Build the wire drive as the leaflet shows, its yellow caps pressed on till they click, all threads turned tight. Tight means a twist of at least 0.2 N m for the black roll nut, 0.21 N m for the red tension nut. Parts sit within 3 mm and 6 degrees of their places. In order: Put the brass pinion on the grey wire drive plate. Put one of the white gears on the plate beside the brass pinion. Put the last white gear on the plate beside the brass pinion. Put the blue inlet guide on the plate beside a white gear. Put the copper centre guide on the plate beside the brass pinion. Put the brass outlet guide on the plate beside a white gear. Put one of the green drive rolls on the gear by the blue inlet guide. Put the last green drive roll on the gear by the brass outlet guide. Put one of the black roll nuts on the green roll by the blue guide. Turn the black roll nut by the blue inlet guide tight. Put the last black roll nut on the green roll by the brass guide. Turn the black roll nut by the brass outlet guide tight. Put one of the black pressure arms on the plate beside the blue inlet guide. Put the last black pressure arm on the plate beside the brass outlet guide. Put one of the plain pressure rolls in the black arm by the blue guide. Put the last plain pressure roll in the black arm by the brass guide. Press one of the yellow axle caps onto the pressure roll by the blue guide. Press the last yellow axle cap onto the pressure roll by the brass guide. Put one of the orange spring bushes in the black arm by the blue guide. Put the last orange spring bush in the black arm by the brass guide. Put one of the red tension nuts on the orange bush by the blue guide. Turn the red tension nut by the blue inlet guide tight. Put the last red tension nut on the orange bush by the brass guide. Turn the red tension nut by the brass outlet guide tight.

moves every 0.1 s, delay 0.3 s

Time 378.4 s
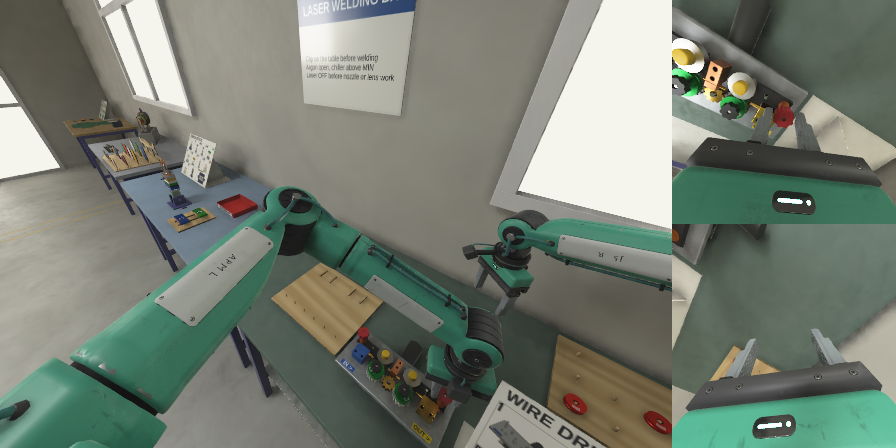C534 R598627353501600500490500599078e638546273 L557649307500600499593500464034e478557340

L499499499500451500500e500499500
L499500499500449501500
L499499499500449501500e502499499
L499499499500449501500
L498499499500449501500e502498499
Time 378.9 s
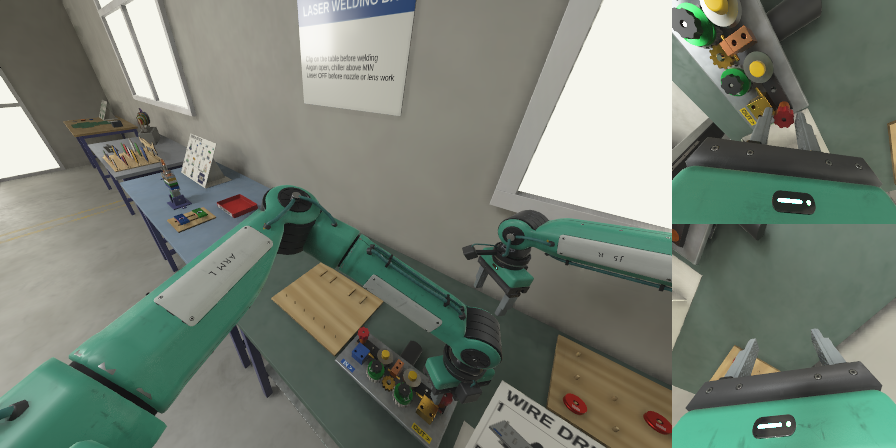C534 R598627353501600500490500599078e639546273 L557649308500600499597500525034e478557340

L498499499500452500500
L499499500500471500500
L499499500500490500500
L499499499
L499499499500500500482
